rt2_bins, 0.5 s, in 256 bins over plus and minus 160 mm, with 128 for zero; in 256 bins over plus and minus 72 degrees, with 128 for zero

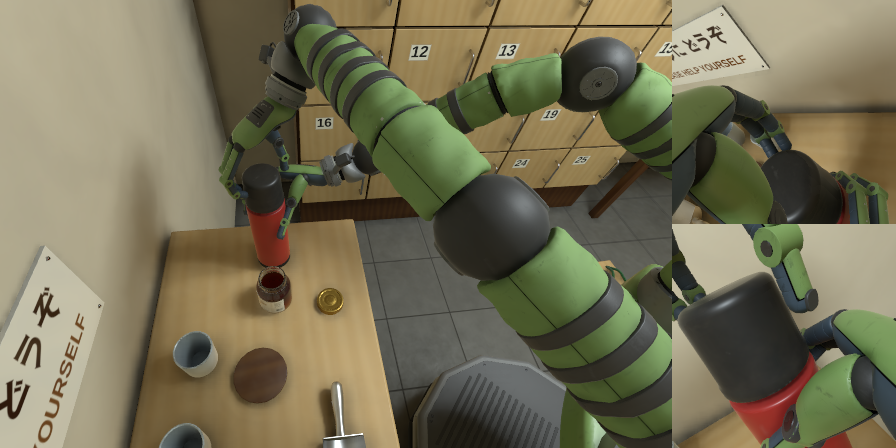R 801 177 150, -1 85 -53, 98 10 15, 69, tips 15 -1 148, 23 82 144, 6 84 144. L 809 164 257, 0 0 -100, -13 -99 0, 84, tips 15 10 146, 23 -90 144, 6 -89 144. Camera 434 467 720, 35 -51 -78, -79 -61 5

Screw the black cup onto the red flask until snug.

0 128 128 128 128 128 128 138 128 128 128 128 128 128 128 128 128 128 128 128 128 128 128 105 128 126 129 128 136 128 128 133 127
